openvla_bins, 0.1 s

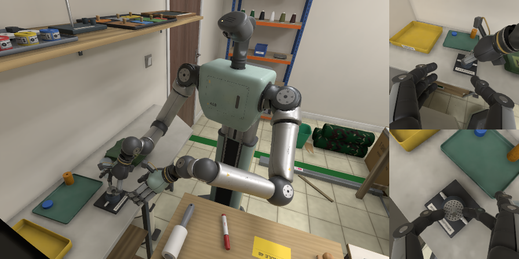R -367 261 949, -47 84 29, -54 -53 66, 30, tips 0 -26 129, 23 83 142, 0 22 131, -23 90 139. L -216 223 814, -82 42 40, 13 -54 83, 66, tips 0 42 145, 23 -41 146, 0 -41 146, -23 -41 146. Base. Camera 827, 6 -84 -54

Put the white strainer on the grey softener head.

128 131 130 128 128 128 31 128 128 128 128 128 128 128 128 128 128 128 128 128 128 128 128 128 128 133 128 128 128 128 128 128 128 128 128 128 128 128 128 128 128
